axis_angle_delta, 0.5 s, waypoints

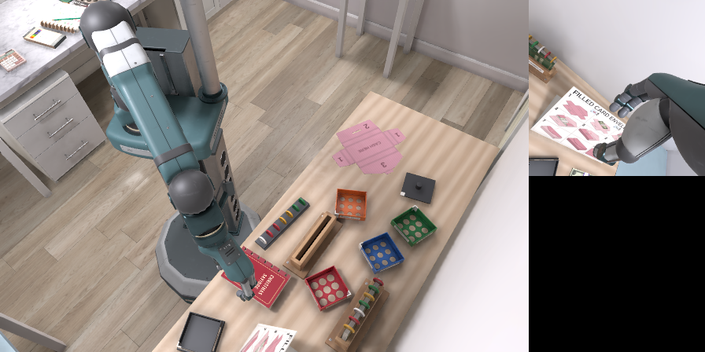R 509 374 481, 5 -21 -98, 57 81 -15, 52, tips 15 13 125, 24 78 125, 6 81 125. Base. Camera 775 546 1285, -54 -16 -83, -18 98 -7

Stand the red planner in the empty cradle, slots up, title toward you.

position: -4.8 0.6 -7.6; rotation: -0.45 0.00 0.89 21.9; gripper: 4.1; thumb: 0.0 0.5 0.0; index: 0.0 -0.3 0.0; middle: 0.0 -0.4 0.0
base: 0.0 0.0 0.0
